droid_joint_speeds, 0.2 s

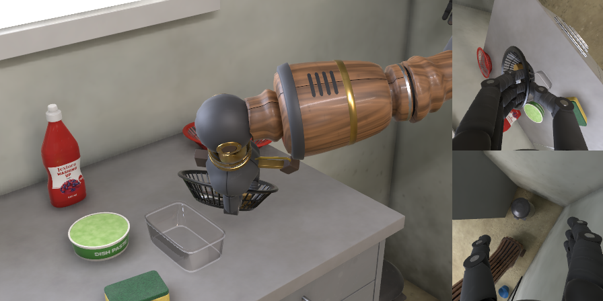R joints 45 11 72 32 -108 66, 694 -250 205, 15 36 -92, 50 -83 -24, 126, tips 0 -75 145, 23 74 147, 0 74 147, -23 74 147. L joints 11 74 31 108 -89 -108, 385 782 183, 43 -41 -80, -50 63 -59, 0, tips 0 8 143, 23 -11 147, 0 -7 146, -23 -9 147. Torso joints 917. Camera -279 1297 702, 71 -53 -47, -61 -79 -3

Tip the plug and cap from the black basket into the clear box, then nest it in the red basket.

[0.00, 0.00, -0.01, 0.00, 0.00, 0.00, 0.00, 0.000, 0.000, 0.000, 0.000, 0.000, 0.000, 0.000, 0.000, 0.000, 0.000, 0.000, 0.000, 0.11, 0.16, -0.03, -0.58, 0.31, 0.22, 1.00, 0.000, 0.000, 0.000, 0.000, 0.000, 0.000, 0.000, 0.000, 0.000, 0.000, 0.000, 0.000, 0.000]
